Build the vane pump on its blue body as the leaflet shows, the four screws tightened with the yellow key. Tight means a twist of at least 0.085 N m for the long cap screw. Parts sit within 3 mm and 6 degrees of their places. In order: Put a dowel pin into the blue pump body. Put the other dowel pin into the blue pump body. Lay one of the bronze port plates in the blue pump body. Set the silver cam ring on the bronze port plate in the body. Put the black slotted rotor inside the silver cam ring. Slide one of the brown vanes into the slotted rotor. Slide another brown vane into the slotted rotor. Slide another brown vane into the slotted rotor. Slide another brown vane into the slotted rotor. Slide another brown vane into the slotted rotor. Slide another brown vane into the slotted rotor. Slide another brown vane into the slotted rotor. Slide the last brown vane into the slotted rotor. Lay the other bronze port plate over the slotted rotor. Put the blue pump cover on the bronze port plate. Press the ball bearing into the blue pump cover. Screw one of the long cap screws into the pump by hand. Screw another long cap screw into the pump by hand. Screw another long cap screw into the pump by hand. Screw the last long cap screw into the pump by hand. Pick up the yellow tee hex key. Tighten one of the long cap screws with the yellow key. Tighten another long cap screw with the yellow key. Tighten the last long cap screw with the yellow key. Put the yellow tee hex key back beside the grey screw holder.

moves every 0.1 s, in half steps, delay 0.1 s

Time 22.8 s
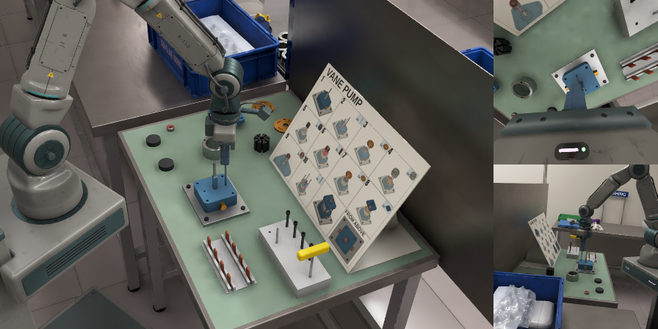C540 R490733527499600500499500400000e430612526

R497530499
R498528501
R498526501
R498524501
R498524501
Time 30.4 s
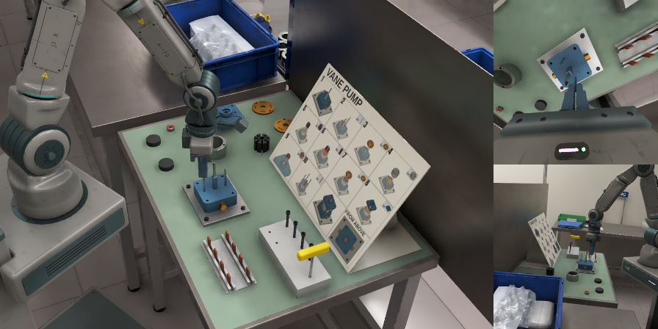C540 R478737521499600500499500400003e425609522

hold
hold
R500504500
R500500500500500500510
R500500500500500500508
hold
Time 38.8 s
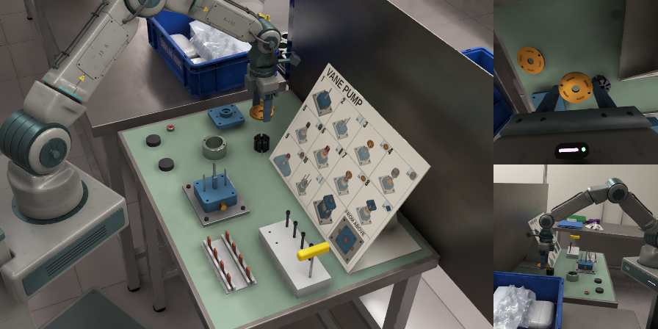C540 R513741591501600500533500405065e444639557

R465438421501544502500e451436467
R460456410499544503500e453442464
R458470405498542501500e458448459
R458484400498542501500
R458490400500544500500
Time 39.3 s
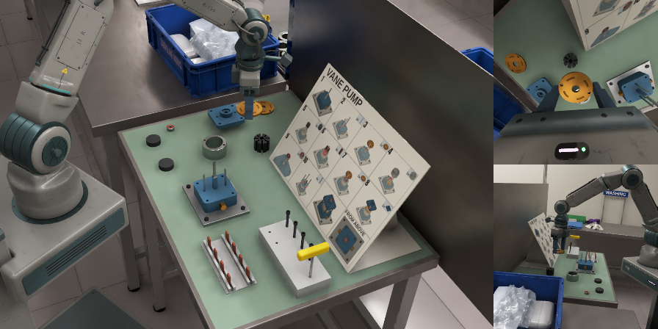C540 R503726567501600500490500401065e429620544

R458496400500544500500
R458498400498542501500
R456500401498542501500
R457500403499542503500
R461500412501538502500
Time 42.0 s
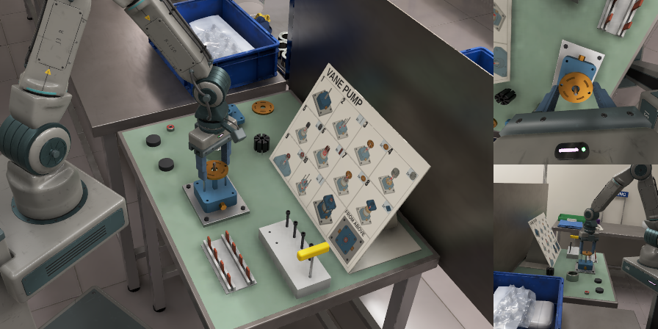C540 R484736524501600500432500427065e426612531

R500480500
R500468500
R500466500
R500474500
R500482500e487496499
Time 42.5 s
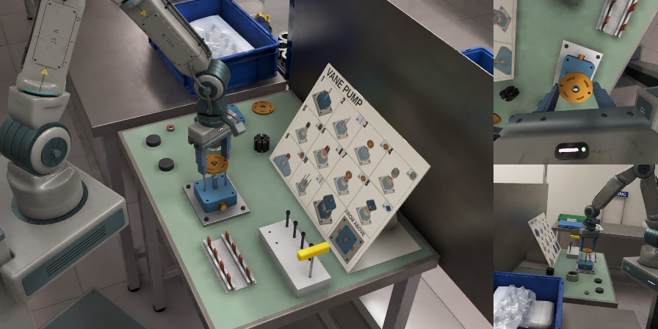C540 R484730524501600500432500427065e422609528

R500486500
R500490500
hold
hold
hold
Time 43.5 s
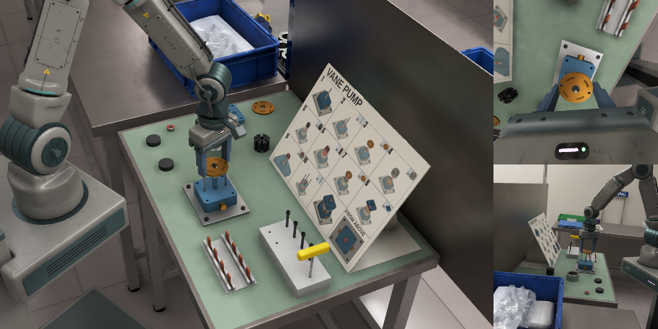C540 R484735523500600500431500427065e425612531

R501516502
R500508500
hold
hold
R500492500
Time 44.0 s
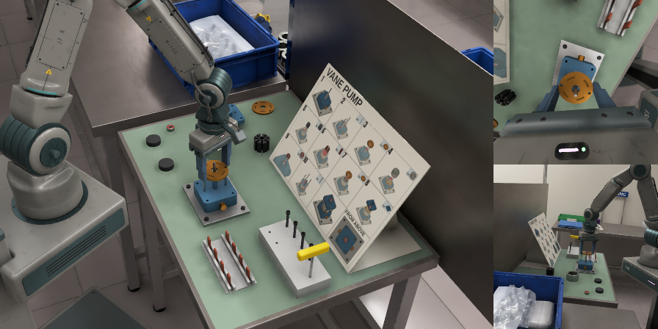C540 R484737523500600500431500427065e426612531

R498478501
R500468500
R500468500
R501474502
R500480500
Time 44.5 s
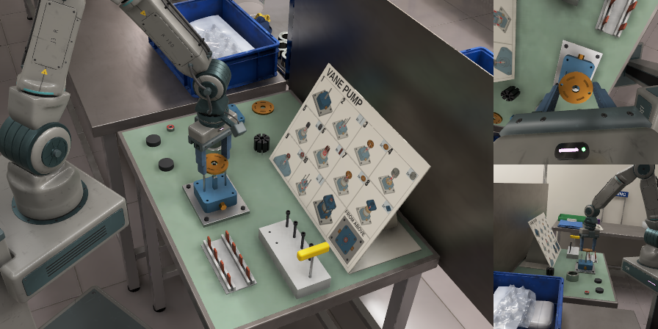C540 R484731523500600501431501427065e423610529

R500486500
R500490500
hold
hold
hold
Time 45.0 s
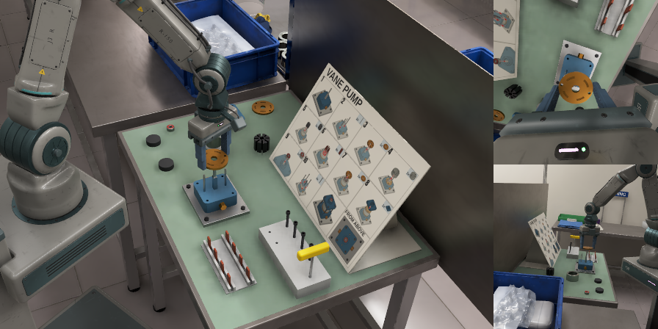C540 R484728524500600501431501427065e420609527

R500518500495498493500
R500534500488498488500
R500538500489500490500
R502530499495500493500
R501522497
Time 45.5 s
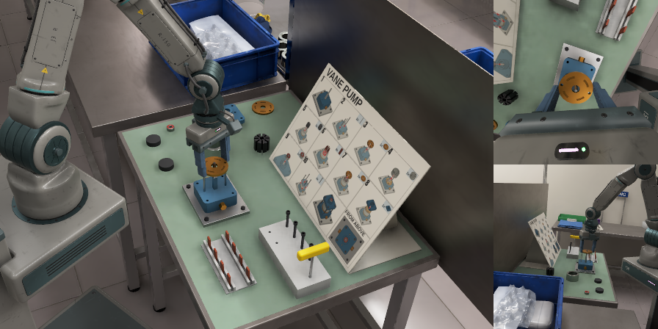C540 R484735524506600495432500427065e421611532

R500516500
R498508501
hold
hold
R500510500
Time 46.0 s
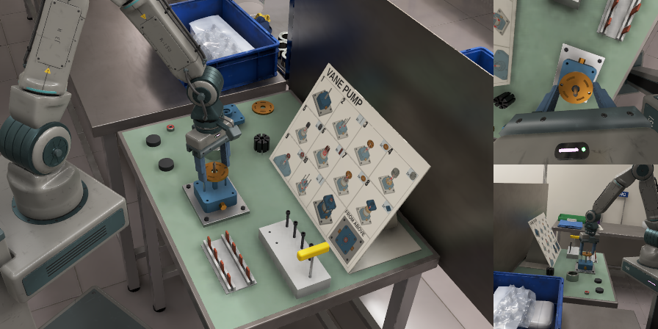C540 R484738523507600495432501427065e424612533

R500522500
R500526500
R500526500
R499526498
R500526500
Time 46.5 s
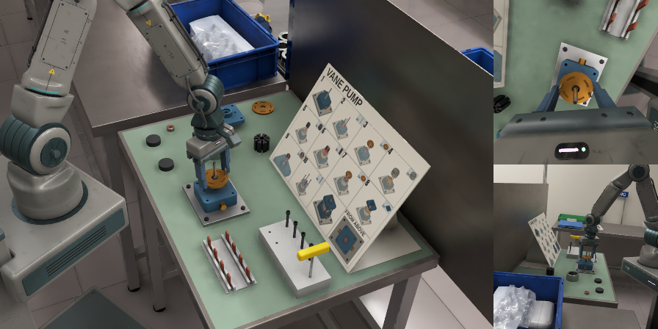C540 R484744523507600495432501427065e429615535

R500524500
R500522500
R500516500
R500510500
R500504500
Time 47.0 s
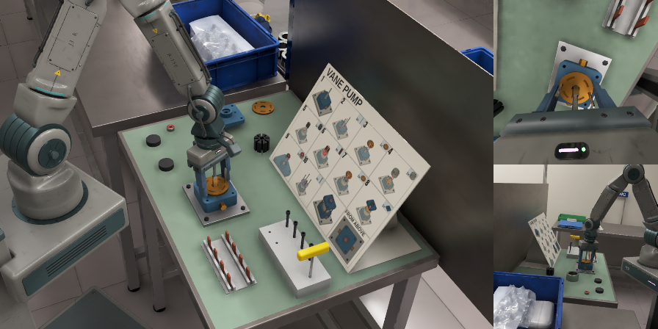C540 R484750523507600495432501427065e433617536

hold
hold
hold
R500500500499500498512
hold
R500500500500500500500
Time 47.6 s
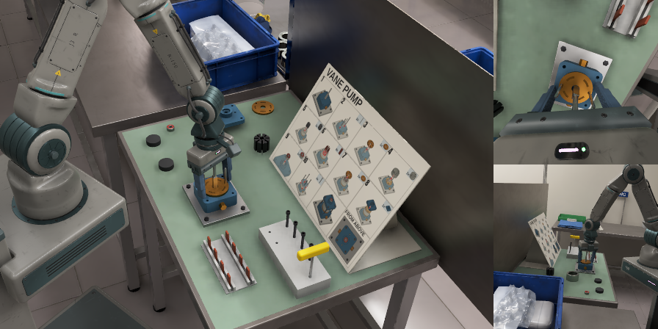C540 R484750523508600494432501427077e433617536

hold
R500488500
R500466500
R499436503
R500412504
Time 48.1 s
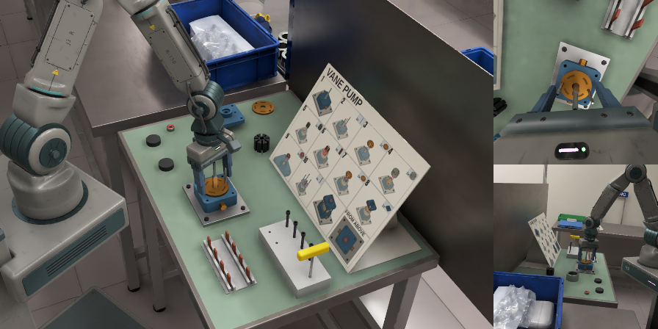C540 R484745523507600495432501427077e430616535

R498410521499484503507
R497428543498458505500
R497452563498438505500
R497476573498428505500
R497490578498424505500
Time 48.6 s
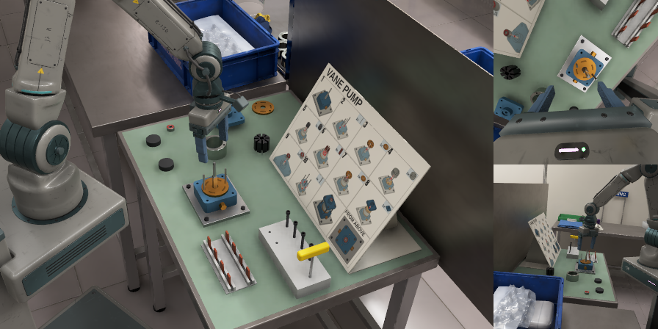C540 R484726536506600496466498406084e416608529

R498498580498422505500
R496504580499422507500
R496508580499422507500
R497518578500422504500e518516531
R497530573502424504500e522520534
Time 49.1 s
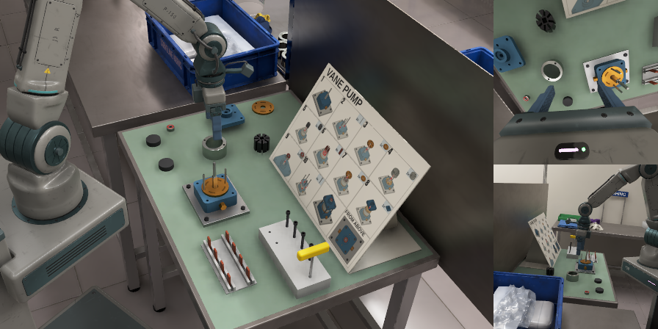C540 R483727555503600497530496405084e418610533

R497544563502424504500
R498556551502422504500
R496562537502426504500
R497562523502434504500
R499554512502448504500
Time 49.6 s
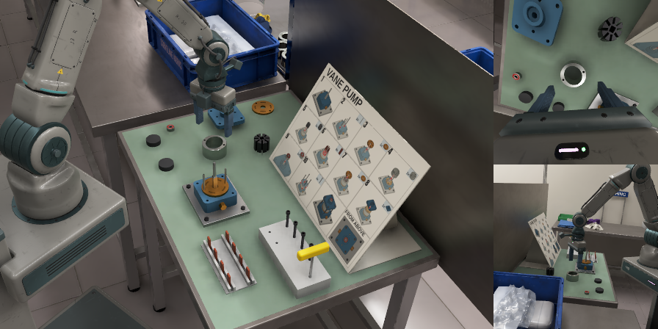C540 R482741569501600499584499446084e427617541

R500538504503466501500
R500524500503482501500
R500514500500492500500
R500508500
hold
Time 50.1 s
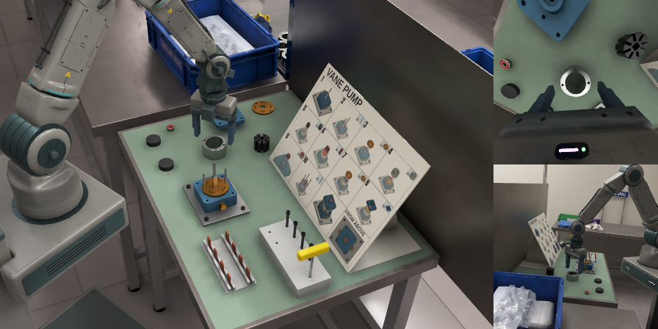C540 R482749570500600500594500466084e434621543

hold
hold
hold
R503514501
R503528501
R501536502
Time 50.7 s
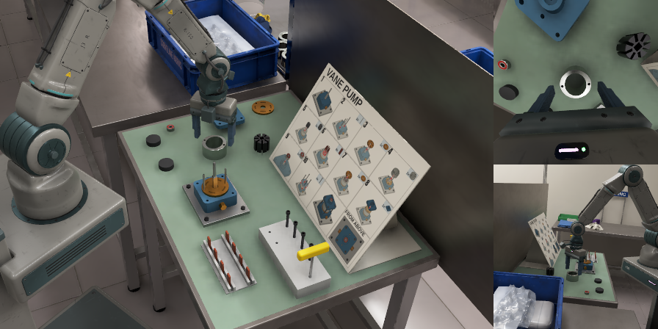C540 R482751570500600500594500466084e435622543

R500530500
R500518500
hold
hold
hold
R500500500500500500460
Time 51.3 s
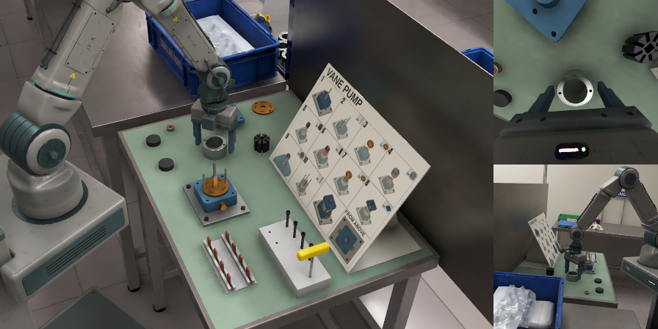C540 R482756570500600500594500466084e438625545

R500500500500500500460
R500500500500500500460
R500500500500500500490
R500488500500500500490
R500466500500500500490
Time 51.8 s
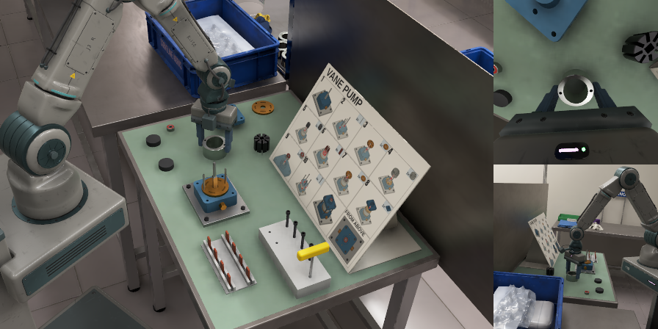C540 R482756570500600500594500466065e438625545

R499438498502494499500
R500412496502482499500
R500400485500472500500
R501400473500468500500
R502408455500466500500
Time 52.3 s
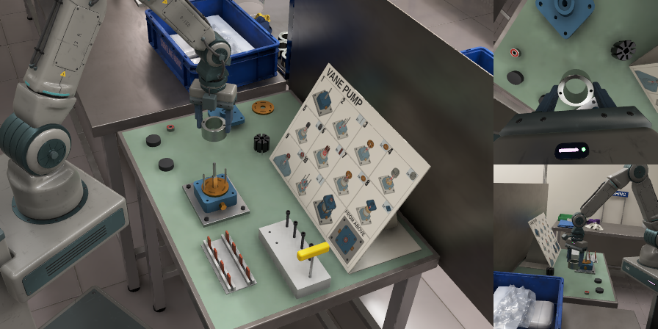C540 R482737568500600500598500480065e430617537

R503420437500464500500
R504440420500464500500
R505462406500464500500
R504480400500464500500
R503492398500464500500
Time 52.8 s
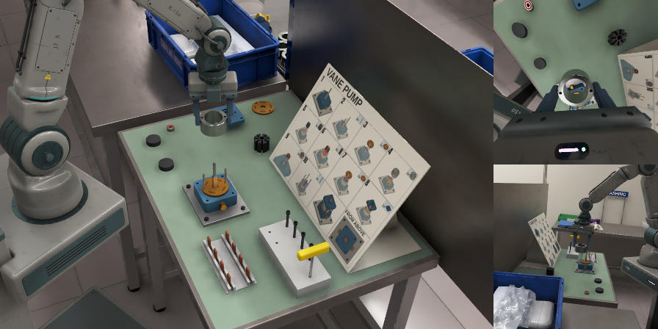C540 R483721546500600500599500516065e421606517

R503498407500468500500
R504500420500472500500
R504502439500478500500
R502504455500484500500
R500506471500490500500
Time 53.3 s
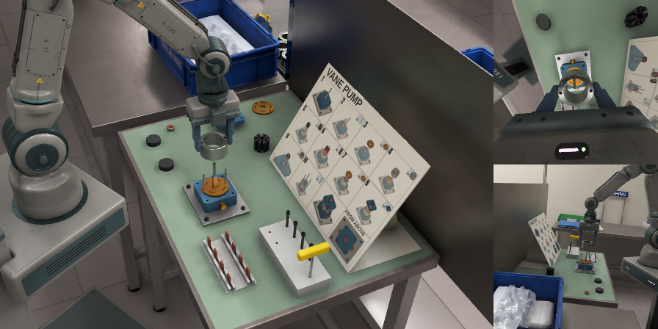C540 R484721526500600500592500539065e420605510

R500506480
R500506489498498501500
R500506496
R500504500
hold
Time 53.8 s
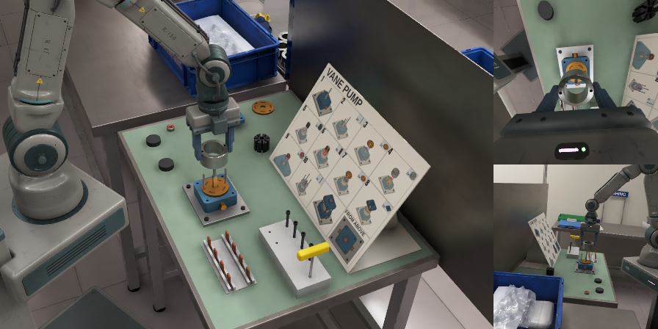C540 R484723523500600500591500541065e421605510

hold
hold
R500516500
R502532499
R502536499
R502528499499502498500
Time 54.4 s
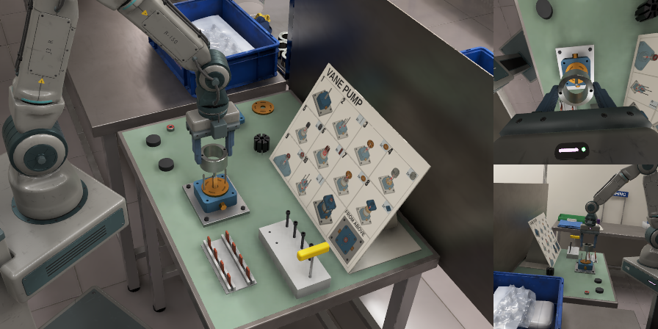C540 R484727523500600500591500541065e424606511

R499520498
R498512501
R498506501
R500500500
hold
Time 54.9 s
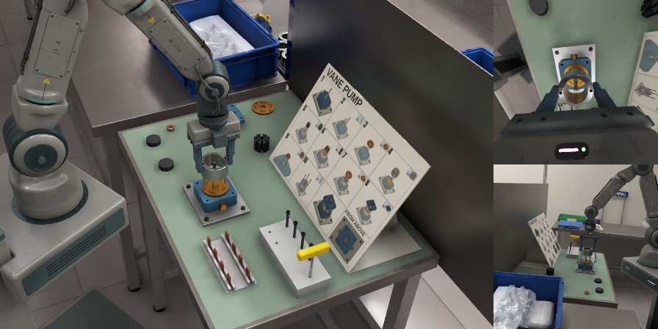C540 R484733523501600499591500540065e427608513

hold
R500510500
R500522500
R500530500
R500528500
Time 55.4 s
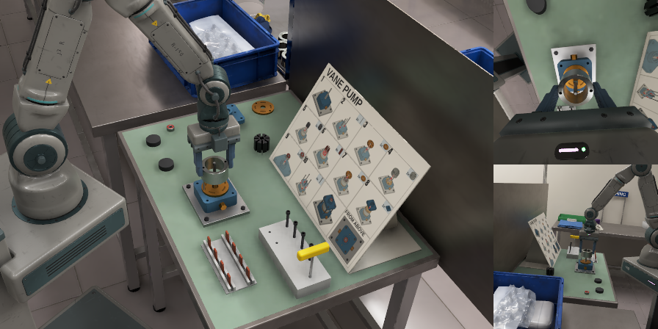C540 R485736523500600499592500540065e429609513

R499528498e522512514
R500526500
R498520501
R500512500
hold
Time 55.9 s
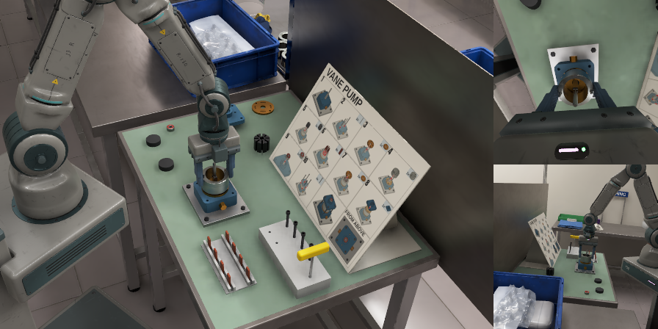C540 R485744523500600499591500540065e436612517

R500500500
hold
hold
R500500500500500500512
hold
hold
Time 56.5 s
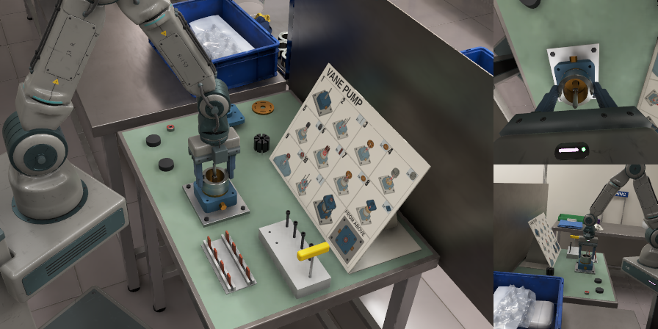C540 R485744523500600499591500540077e436612517

hold
R498496501
R498476501
R501452502
R508430514500506500500
R519422533500516500481
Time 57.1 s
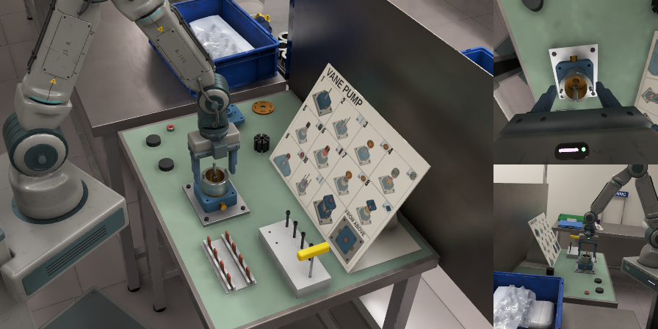C540 R485737524501600499592500540077e429609515

R536438561500532500500
R547466582500544500500
R555488594501550502500
R555498596500552500500
R554502597500554500500
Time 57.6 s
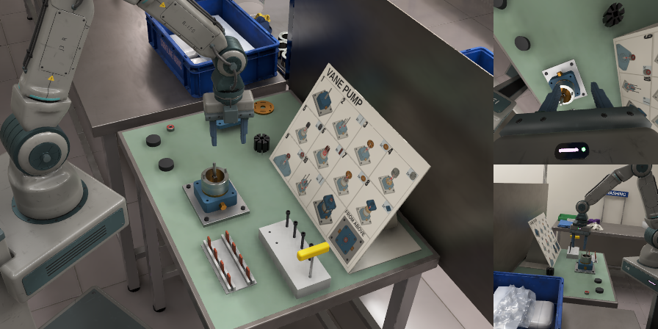C540 R496726543500600500600500506058e432612524

R554508597500552500500
R554520592500552500500
R550534589500552500500e537558573
R544554579502552499500e536564572
R536568563501550497500
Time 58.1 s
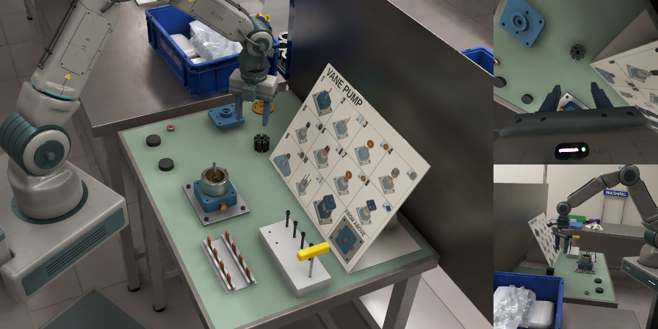C540 R508730565499600499593500463058e440623539

R523570538501542497500
R513562520500532500500
R505544507500522500500
R501530502502512499500
R500518500
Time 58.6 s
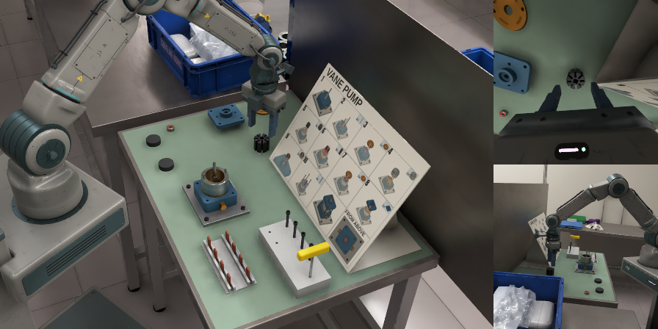C540 R514747575500600500574500433058e447636551

R500512500500502500500
hold
hold
hold
hold
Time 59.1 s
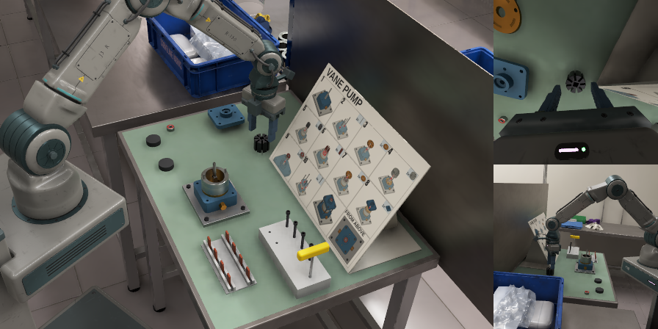C540 R514749575500600500573500432058e448637551

R500510500
R500518500
R500522500
R501518502
R500510500
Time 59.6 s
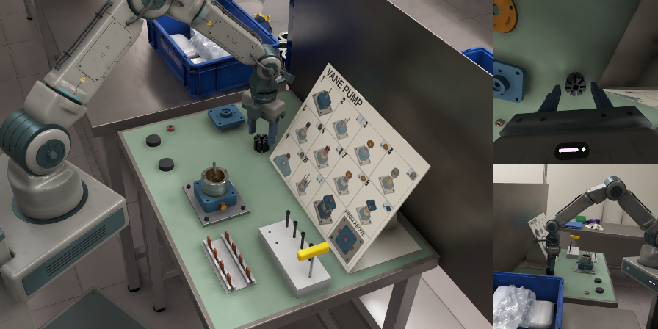C540 R514753575500600500573500432058e449639552

R500504500
hold
hold
R500500500500500500460
R500498500500500500460
R500498500500500500460
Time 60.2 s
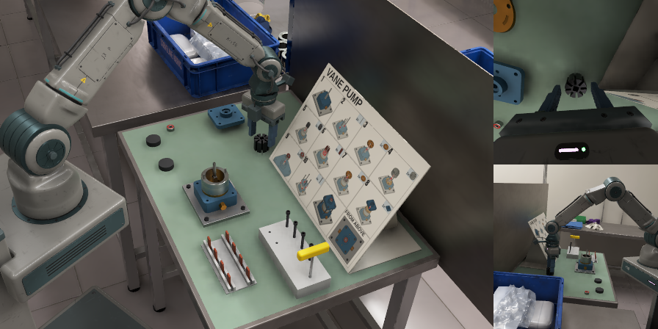C540 R514753575500600500573500432056e449640552

R500498500500500500490
R500486500502500499490
R500462500502500499490
R498430496
R493404490
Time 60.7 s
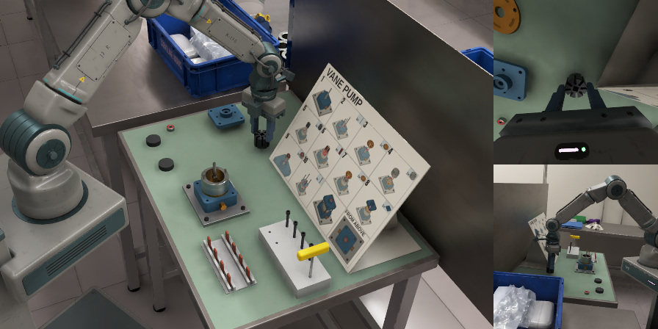C540 R514746575500600501573500432042e447635550

R488394477
R479396461
R469410444498500501500
R456428425
R450452411
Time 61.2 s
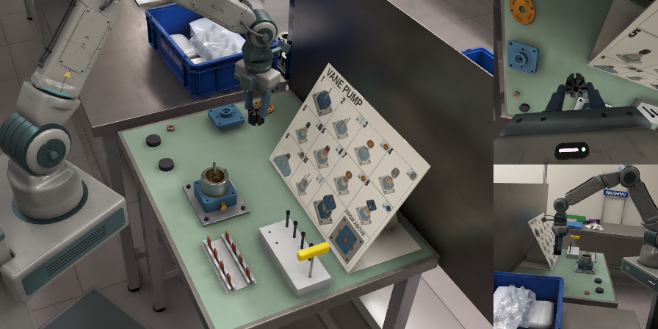C540 R507722563500600500573500432042e435619538

R446472403e449452444
R445486400
R441494401
R445498404
R450500411
